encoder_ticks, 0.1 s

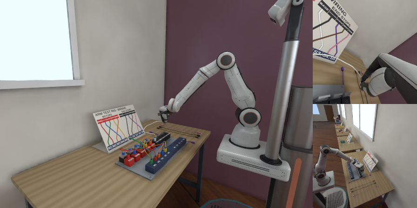R joints -14 19 121 104 -57 -47, 656 -39 150, 18 -39 -90, 78 -51 37, 0, tips 18 53 177, 23 78 178, 10 64 89, -14 61 79, -31 59 72. Torso joints 520. Base. Camera 69 1027 533, 52 -83 -19, -85 -53 2
1883,2269,3421,3231,1402,1517,0,18,53,177,23,78,178,10,64,89,-14,61,79,-31,59,72,520,0,0,2048

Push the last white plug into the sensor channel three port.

1826,2208,3486,3351,1332,1766,0,24,78,168,27,54,168,9,64,89,-14,62,79,-31,59,72,520,0,0,2048
